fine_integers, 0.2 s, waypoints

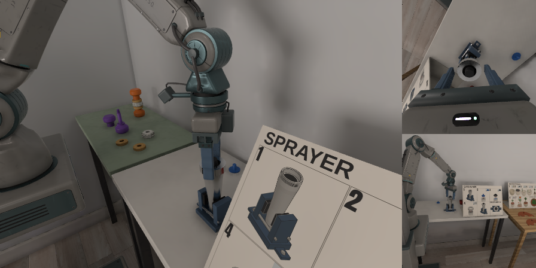R 417 -311 150, 0 0 -100, 73 69 0, 72. Base. Camera 176 -656 411, 49 77 -42, 83 -56 -6
41718,-31085,15044,-12409,-28823,60,7200,0,0,0

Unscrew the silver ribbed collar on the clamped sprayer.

41742,-31117,14917,-12602,-28697,3,7200,1,0,1
